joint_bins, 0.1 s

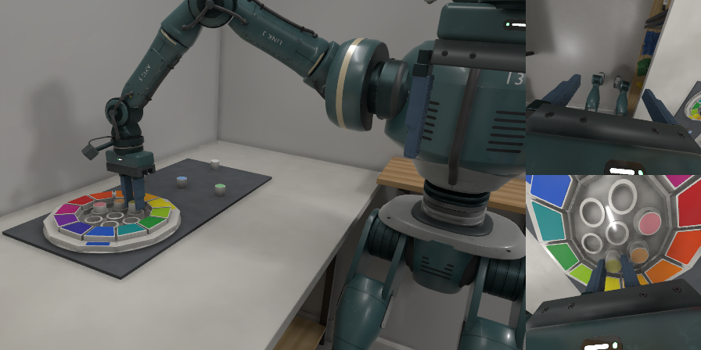R joints -45 135 -46 84 19 43 107, 269 -622 828, 0 11 -99, -5 -99 -11, 27. L joints 122 16 -99 75 -60 98 -121, 477 51 1126, 0 0 -100, 0 -100 0, 110. Torso joints 352. Base. Camera 874 62 1215, -82 -48 -32, -52 85 7

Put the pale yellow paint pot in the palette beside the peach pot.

126 125 132 128 121 123 134 0 128 128 128 127 128 128 128 255 127 128 128 128
